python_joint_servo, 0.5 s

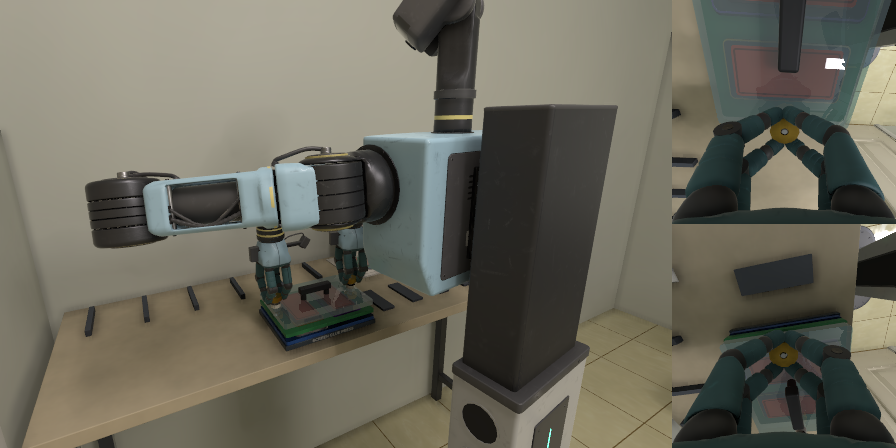R joints 66 19 -81 117 -111 100 110, 325 5 888, 0 0 -100, -96 28 0, 0, tips 20 -6 131, 19 7 131, -19 8 131, -19 -8 131. L joints 83 64 -96 132 -100 83 -116, 351 201 888, 0 0 -100, -100 8 0, 0, tips 20 6 129, 19 -8 130, -19 -7 129, -19 9 129. Torso joints 682. Base. Camera -348 529 1267, 78 -56 -27, -59 -81 -1
right.servo_j([1.154, 0.333, -1.422, 2.038, -1.930, 1.746, 1.926])
right.gripper.move(0.000)
right.move_thumb(0.020, -0.006, 0.131)
right.move_index(0.019, 0.007, 0.131)
right.move_middle(-0.019, 0.008, 0.131)
right.move_ring(-0.019, -0.008, 0.131)
left.servo_j([1.453, 1.122, -1.673, 2.311, -1.754, 1.453, -2.021])
left.gripper.move(0.000)
left.move_thumb(0.020, 0.006, 0.129)
left.move_index(0.019, -0.008, 0.130)
left.move_middle(-0.019, -0.007, 0.129)
left.move_ring(-0.019, 0.009, 0.129)
torso.move(0.682)
base.move(0.000, 0.000, 0.000)

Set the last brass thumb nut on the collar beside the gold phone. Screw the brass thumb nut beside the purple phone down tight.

right.servo_j([1.219, 0.337, -1.474, 2.036, -1.885, 1.700, 2.835])
right.move_thumb(0.019, 0.001, 0.127)
right.move_index(0.019, -0.006, 0.125)
right.move_middle(-0.019, -0.005, 0.125)
right.move_ring(-0.019, 0.003, 0.125)
left.servo_j([1.511, 1.125, -1.737, 2.317, -1.748, 1.426, -2.923])
left.gripper.move(0.020)
left.move_thumb(0.019, 0.019, 0.131)
left.move_index(0.019, -0.019, 0.131)
left.move_middle(-0.019, -0.019, 0.131)
left.move_ring(-0.019, 0.019, 0.131)
